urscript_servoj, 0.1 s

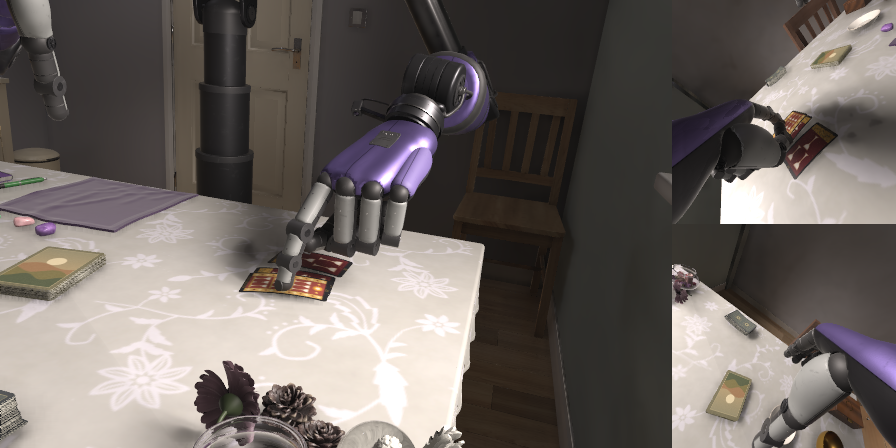R joints 46 -2 -51 96 4 -102 52, 747 79 963, 0 0 -100, 100 0 0, 168, tips 26 -18 216, 37 182 218, 7 183 219, -22 184 213, -49 181 180. L joints -20 29 12 122 39 -57 -11, 553 496 753, 14 -4 -99, -96 26 -14, 0, tips 58 -136 166, 50 -193 212, 9 -71 112, -17 -66 103, -38 -66 96. Torso joints 543. Camera 1281 697 1079, -91 -27 -32, -31 95 7
servoj([0.8056, -0.0385, -0.8920, 1.6807, 0.0774, -1.7887, 0.9093]) # right
rq_move(0) # right
set_thumb([0.026, -0.018, 0.216]) # right
set_index([0.037, 0.182, 0.218]) # right
set_middle([0.007, 0.183, 0.219]) # right
set_ring([-0.022, 0.184, 0.213]) # right
set_little([-0.049, 0.181, 0.180]) # right
servoj([-0.3443, 0.4977, 0.2094, 2.1302, 0.6892, -0.9981, -0.1887]) # left
rq_move(255) # left
set_thumb([0.058, -0.136, 0.166]) # left
set_index([0.050, -0.193, 0.212]) # left
set_middle([0.009, -0.071, 0.112]) # left
set_ring([-0.017, -0.066, 0.103]) # left
set_little([-0.038, -0.066, 0.096]) # left
set_torso([0.543])

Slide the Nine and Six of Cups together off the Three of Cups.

servoj([0.8066, -0.0394, -0.8920, 1.6787, 0.0780, -1.7896, 0.9086]) # right
servoj([-0.3002, 0.5016, 0.1864, 2.1045, 0.6728, -1.0176, -0.1772]) # left
set_index([0.050, -0.191, 0.212]) # left
set_middle([0.009, -0.070, 0.112]) # left
